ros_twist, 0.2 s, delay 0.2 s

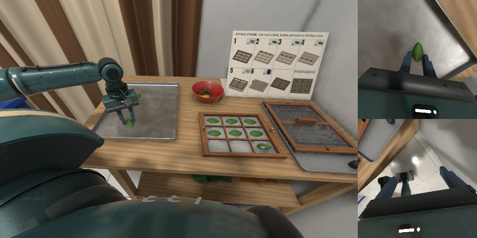R 418 -360 130, 0 0 -100, 0 -100 0, 110. L 324 429 19, -1 -1 -100, -85 53 0, 27. Base. Head 32 44. Camera 99 44 405, 61 38 -70, 53 -85 0

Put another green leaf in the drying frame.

right_twist: {linear: {x: 0.000, y: 0.000, z: 0.000}, angular: {x: 0.00, y: 0.00, z: 0.00}}
right_gripper: {position: 0.110}
left_twist: {linear: {x: 0.000, y: 0.000, z: 0.000}, angular: {x: 0.00, y: 0.00, z: 0.00}}
left_gripper: {position: 0.027}
cmd_vel: {linear: {x: 0.000, y: 0.000}, angular: {z: 0.00}}
head: {pan: 0.00, tilt: 0.00}
